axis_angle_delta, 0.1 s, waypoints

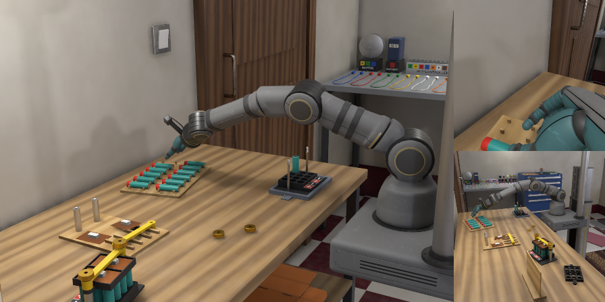R 753 -19 57, 68 15 -71, 22 -97 0, 12, tips 13 22 105, 13 57 105, 6 36 63. Base. Camera -227 1263 573, 50 -81 -30, -86 -52 -3

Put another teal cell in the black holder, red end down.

position: 0.4 0.0 -0.7; rotation: 0.26 -0.97 0.01 1.7; gripper: 1.3; thumb: 0.0 0.0 0.0; index: 0.0 0.0 0.0; middle: 0.0 0.0 0.0
base: 0.0 -0.1 0.0
